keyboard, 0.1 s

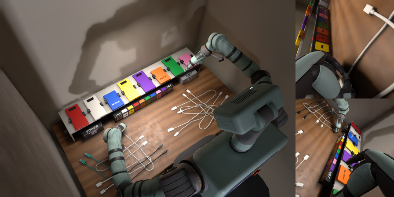R 276 1028 863, -3 100 8, -94 0 -34, 61, tips 13 -11 103, 13 89 104, 5 37 62. L -132 1275 595, -27 95 18, -54 0 -84, 5, tips 14 -27 90, 15 -52 90, 5 -37 60. Base. Camera 2074, 2 84 54, 100 -2 0

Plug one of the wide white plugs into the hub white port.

R> x1 L> d1 r2 x5 thumb 1 -1 0
